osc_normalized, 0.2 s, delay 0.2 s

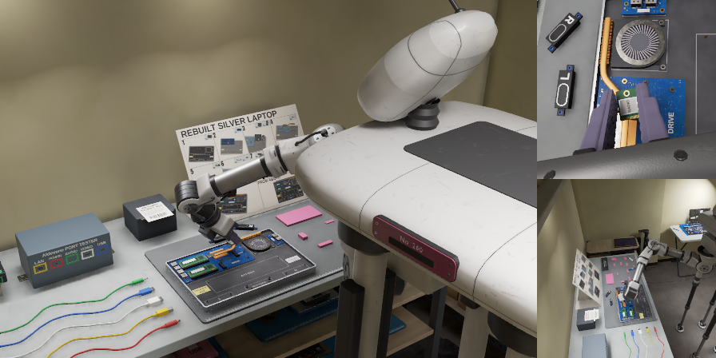R 799 -45 66, 12 -60 -79, -98 -20 0, 21. Base. Camera -446 740 962, 73 -53 -44, -59 -81 0

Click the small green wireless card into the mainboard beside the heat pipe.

[-0.033, -0.026, -0.025, 0.003, -0.005, -0.148, 0.99, 0.000, 0.000, 0.000]
